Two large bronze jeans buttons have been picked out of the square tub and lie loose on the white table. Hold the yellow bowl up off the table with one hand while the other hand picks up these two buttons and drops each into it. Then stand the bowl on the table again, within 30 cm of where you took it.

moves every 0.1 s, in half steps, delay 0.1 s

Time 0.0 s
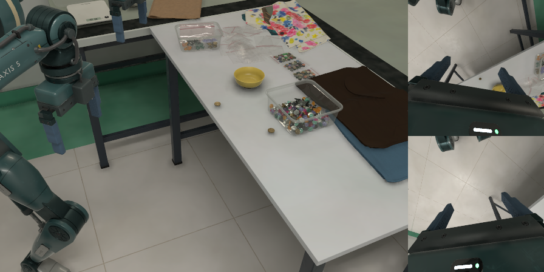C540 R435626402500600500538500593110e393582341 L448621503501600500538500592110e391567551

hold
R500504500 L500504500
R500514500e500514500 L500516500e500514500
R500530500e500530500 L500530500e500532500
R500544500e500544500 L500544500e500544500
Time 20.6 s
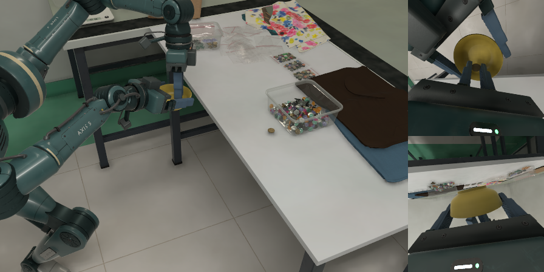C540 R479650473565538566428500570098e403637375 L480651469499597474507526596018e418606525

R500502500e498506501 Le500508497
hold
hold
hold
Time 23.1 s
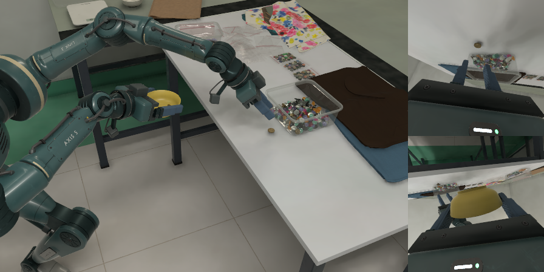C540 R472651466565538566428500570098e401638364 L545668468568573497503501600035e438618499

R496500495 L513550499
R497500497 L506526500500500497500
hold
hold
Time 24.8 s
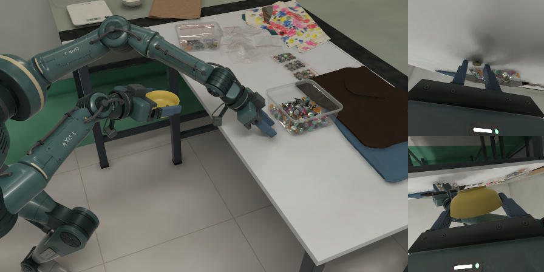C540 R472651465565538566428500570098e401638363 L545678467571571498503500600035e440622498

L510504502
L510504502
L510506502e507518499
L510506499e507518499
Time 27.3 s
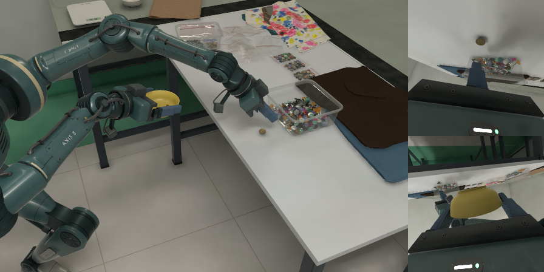C540 R472650465565538566428500570098e401638363 L542664466566575496504502600000e438619500

L422430493493504525500
L408446492491506529500
L396460490491506535500
L387470492490506538500
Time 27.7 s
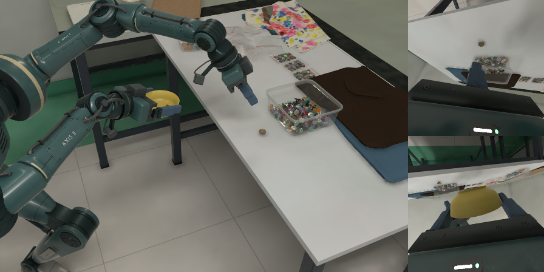C540 R472650465565538566428500570098e401638363 L524652465549586489506509599000e432611508

L386474491490506538500
L386476491490508538500
L386476491490508538500
L384478492489506536500
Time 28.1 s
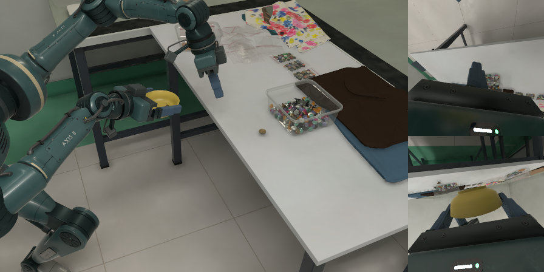C540 R472650465565538566428500570098e401638363 L501646464525595482509517598000e425608515

L384484492491504532500
L384488492491504529500
L391502491494504527500
L403518492494504521500
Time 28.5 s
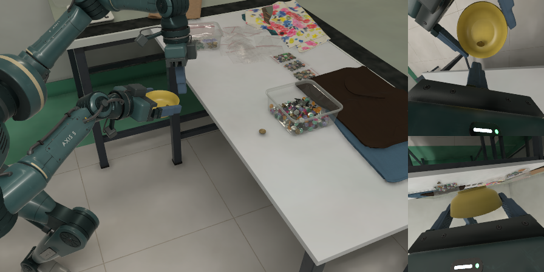C540 R472650465565538566428500570098e401638363 L477644463505597475508524597000e419608524

L431532494498502515500
L466538498
L490532498
L497516500498500501500
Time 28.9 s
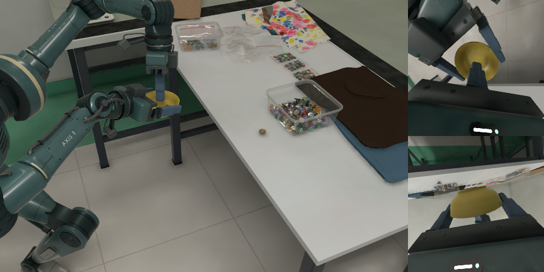C540 R472650465565538566428500570098e401638363 L468650462498597475507526596000e417611529

hold
hold
L503482500500500500536
L513464502502500499500
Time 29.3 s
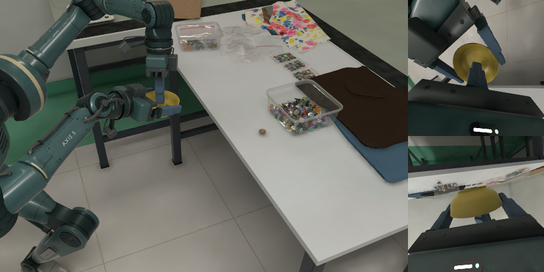C540 R472650465565538566428500570098e401638363 L468650462498597474507526596004e417611529

L544460504502502493500
L576474505505502488500
L602494507505500482500
L610506507507500478500
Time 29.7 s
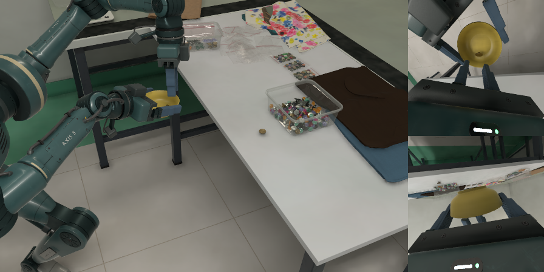C540 R472650465565538566428500570098e401638363 L482644463505597476510523597036e421607521

L614518512507500475500
L614526509509500471500
L613532510511500470500
L613534510511502470500
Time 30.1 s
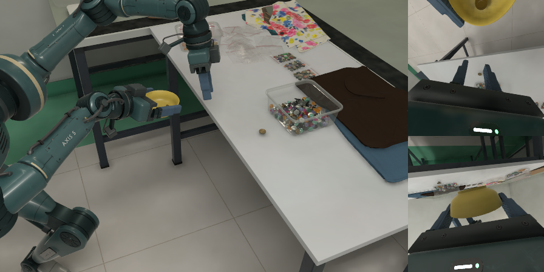C540 R472650465565538566428500570098e401638363 L505648464523596482514515598036e428609512

L611536509509502468500
L609540509509502468500
L601550510509500471500
L593562509509500474500
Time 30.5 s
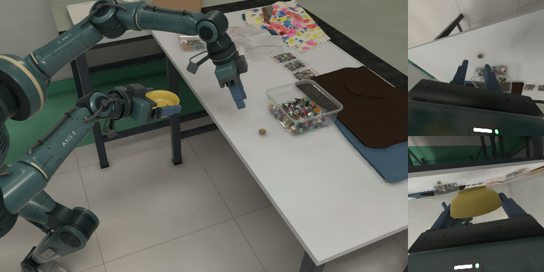C540 R472650465565538566428500570098e401638363 L527657466542590487517506598036e435615503

L575574506507500478500
L556578504505502482500
L534568502
L514548501500500494500
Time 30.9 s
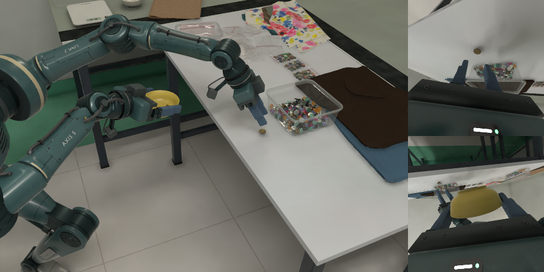C540 R472651465565538566428500570098e401638363 L539672467552585490518500598036e440624499

L503524500
hold
hold
hold
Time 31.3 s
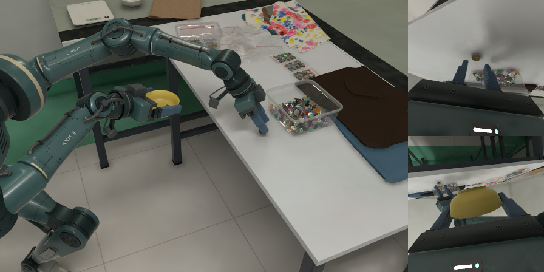C540 R472650465565538566428500570098e401638363 L540675467553584490518500598036e440625500

L499508498
L500516497
L499522496
L500518494
L499512496
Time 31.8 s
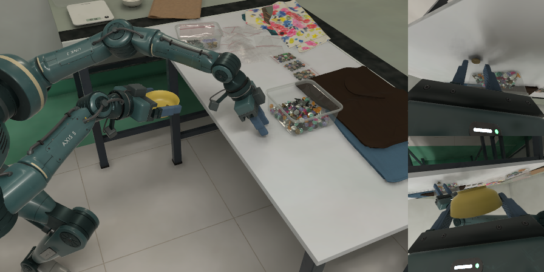C540 R472650465565538566428500570098e401638363 L540678466553584490518500598036e441626500

hold
hold
hold
L500500500500500500464
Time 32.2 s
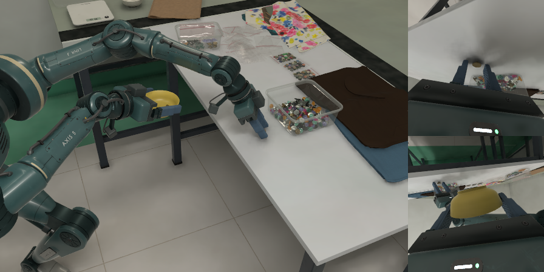C540 R472650465565538566428500570098e401638363 L540679465553584490518500598036e441626500

hold
hold
hold
hold
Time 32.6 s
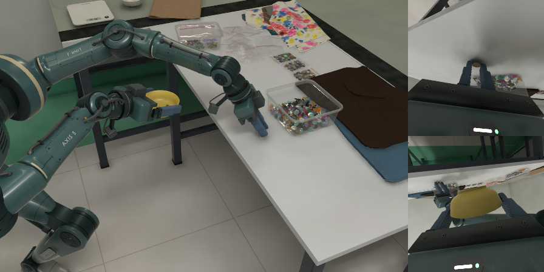C540 R472650465565538566428500570098e401638363 L540679466553584490518500598018e441626500

hold
L500490500
L498470501
L489444499498500504500
L470424497497500508500
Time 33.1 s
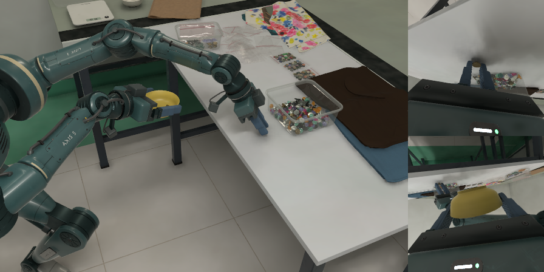C540 R472650465565538566428500570098e401638363 L539675466553584490518500598018e440624500

L449414497496500514500
L432414495495498518500
L418426495493498522500
L404440494492498528500
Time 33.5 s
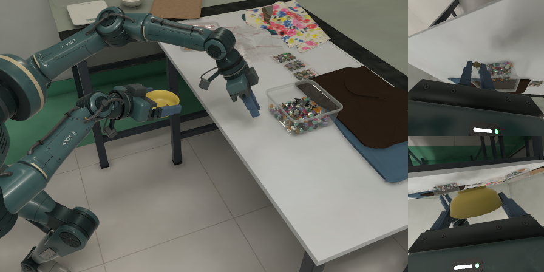C540 R472650465565538566428500570098e401638363 L528658465545589488517505598018e435614505

L393454493491500532500
L387464492489500533500
L384468492489498533500
L384470492491498532500
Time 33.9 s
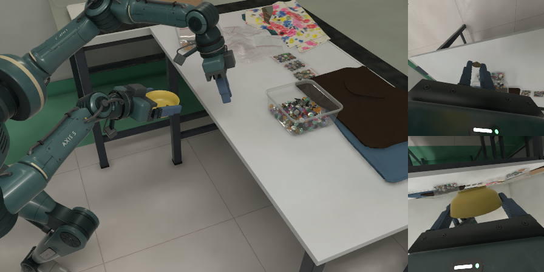C540 R472650465565538566428500570098e401638363 L506648464525595482514515598018e427609513

L381476492491498529500
L380482493492500528500
L384496492493500525500
L394512492494500521500
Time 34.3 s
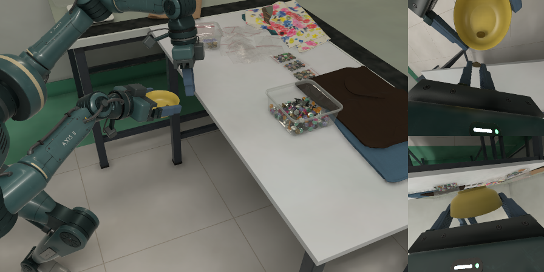C540 R472650465565538566428500570098e401638363 L482643463507597477510523597018e420608523

L421528495495498515500
L458538497
L485536498498500504500
hold
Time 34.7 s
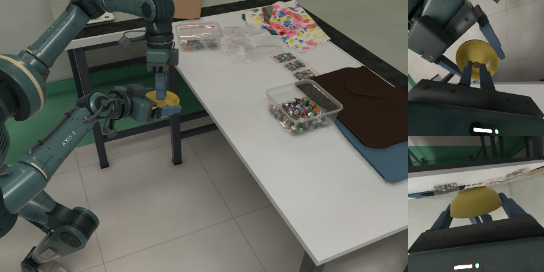C540 R472650465565538566428500570098e401638363 L468649462499597474507526596018e417611530

L500504500
hold
hold
L500500500500500500512
L500496500
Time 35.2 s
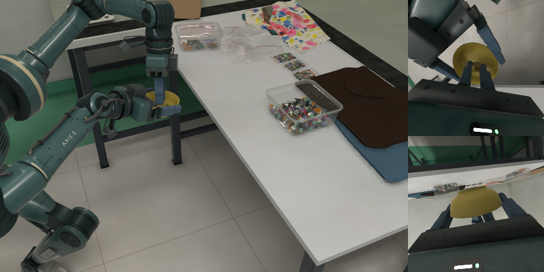C540 R472650465565538566428500570098e401638363 L468651462498597474507526596018e417611530

L500478503
L499462508499498498500
L498466534492488491500
L496486556487478485500
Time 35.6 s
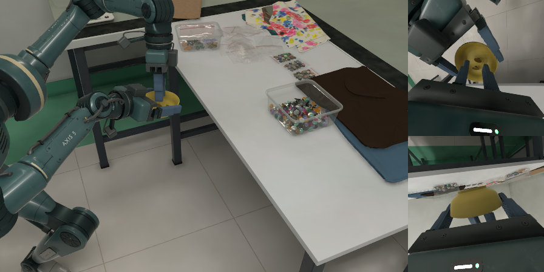C540 R472650465565538566428500570098e401638363 L468645463499596473506527596030e415611532

L498514555487478485500
L502536536492484488500
L503542513496490493500
L503538497497496497500
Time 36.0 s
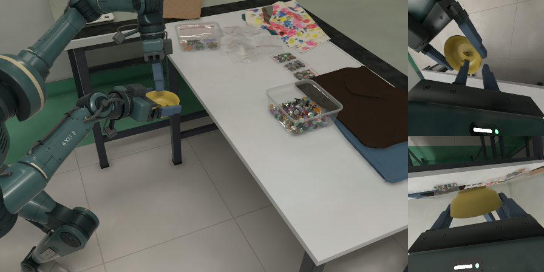C540 R472650465565538566428500570098e401638363 L468649473513593466496534594030e409621543

L503522492
hold
hold
hold
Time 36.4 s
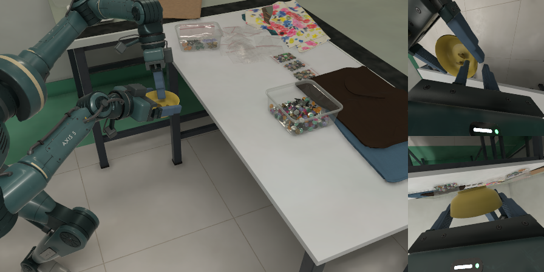C540 R472650465565538566428500570098e401638363 L468653472514593466496535594030e410622543

L500500500500500500470
hold
hold
hold
hold
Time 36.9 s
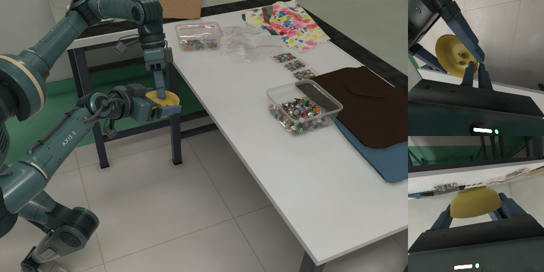C540 R471650466564538566428500570098e401638363 L468653472514593466496535593004e410622543

hold
hold
hold
R500500497500502500512
hold
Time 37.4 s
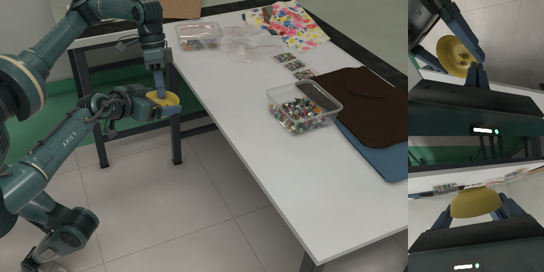C540 R471651466564538567428499569098e401638363 L468653472514593465497535593003e410622543

hold
hold
L507498508
R499498498 L520500523
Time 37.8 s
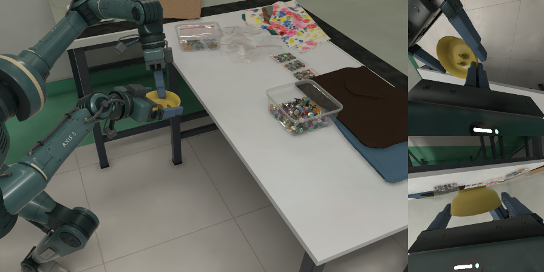C540 R472651465564538567428499570110e401638363 L469653472514593466495535594003e410622543

R497498497 L538502541500494500500
R496498495 L554502556501484502500
R496498495 L560500559503474500500
R495496494 L553502555502466499500
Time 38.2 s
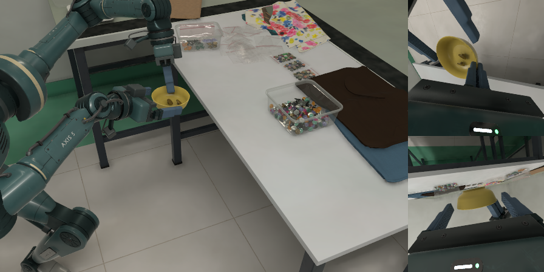C540 R471650465564538567428499570110e401638362 L477653482516593467488535593003e410622542

R492494494 L548502549502462499500
R492494494 L545500546502460499500
R492496491 L545502546503460500500
R491496489 L544502547502460499500
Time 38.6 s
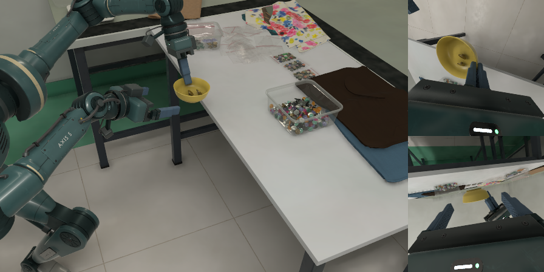C540 R469649463564538566428499570110e400637360 L488653491524593474464534587003e411621542

R489494491 L544502547502460499500
R491492489 L544500547502460499500e512494489
R489492488 L542500545503460500500
R488492486 L542502545503460500500
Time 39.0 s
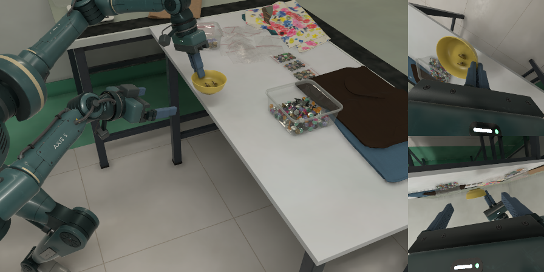C540 R467648461564538566428499570110e400636357 L497654501531594482441533573003e413619539

R487492488 L542502545502460499500
R488494486 L542502548502460499500
R487494488 L542502548503462500500
R489494488 L541500547503460500500
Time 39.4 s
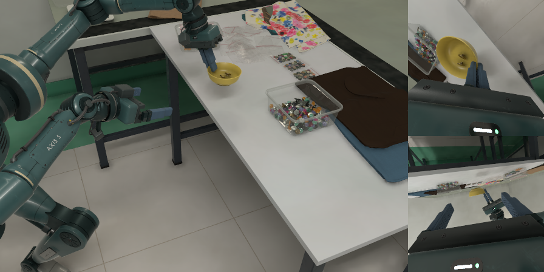C540 R465647458564538567428499570110e398636353 L506654511534594493422532554003e417617534

R491494489 L541500547502460499500
R491494489 L541500547503460497500
R491494492 L542502548503460500500
R492496491 L541500547503462500500
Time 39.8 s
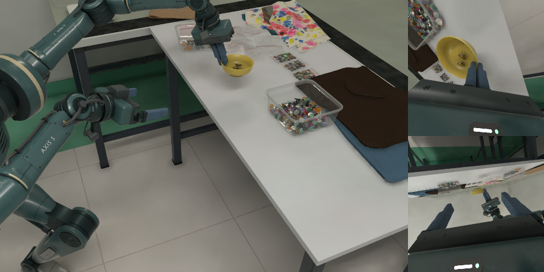C540 R463645456564538566428499570110e398635351 L515654520535594504410532530003e423615527

R493496492 L537518545502464499500
R495496494 L533546540503466497500
R495498497 L524572530503474500500
R496498495 L513586515
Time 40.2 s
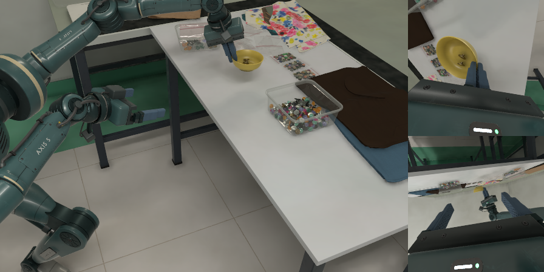C540 R461644455564538567428499570110e397635349 L522661529532594514405532506003e430620520

R496498495 L504574505
R497498497 L498552501
R497498497 L499528498
hold
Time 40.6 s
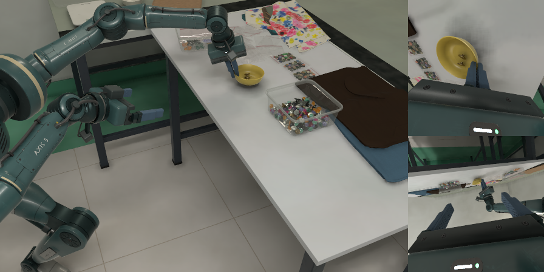C540 R460644454564538567428499570110e397635349 L523674530532594515405531504003e430623523

hold
hold
L500498500500500500540
L499496498500500500540
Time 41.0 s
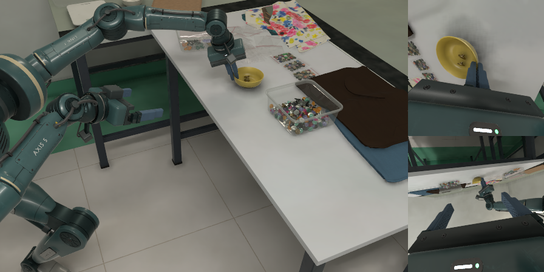C540 R460644454564538567428499570110e396635349 L523675530532594515405532504004e430623523

L495484497500500500540
L489468494500500500540
L482448492500500500540
L477432489500500500540
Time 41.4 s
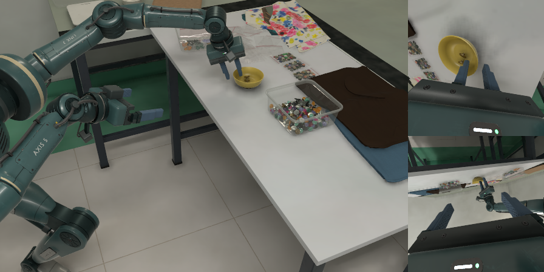C540 R460644454564538567428499570110e396635349 L522670529532594515405532504040e428620524

L474422488500500500540
L474420486500500500540
L479436489500500500540
L485456492500500500538
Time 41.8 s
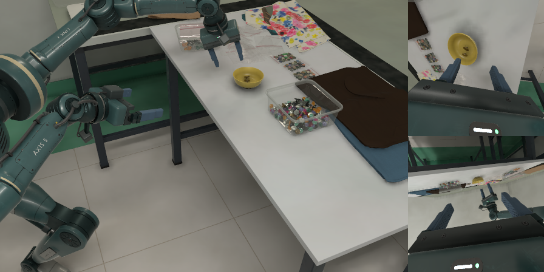C540 R460644454564538567428499570110e397635349 L516654527532593515405532504076e424614524

L492480497
hold
L500500500
hold
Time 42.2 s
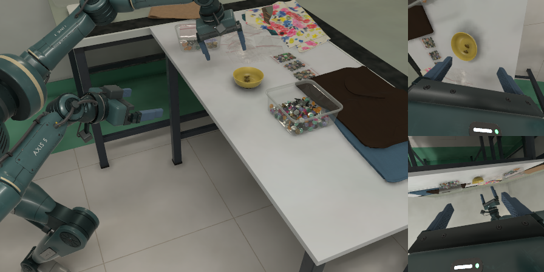C540 R460644454564538567428499570110e397635349 L514650526532594515405532504110e423613524

hold
hold
hold
hold
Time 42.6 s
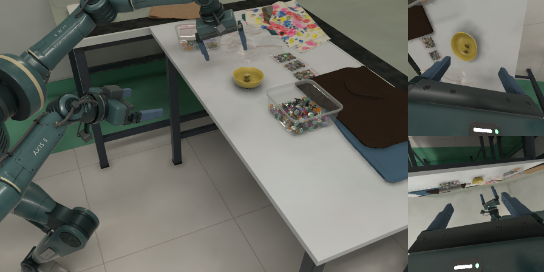C540 R460644454564538567428499570110e396635349 L514650526532594515405532504110e423613524

hold
hold
hold
hold
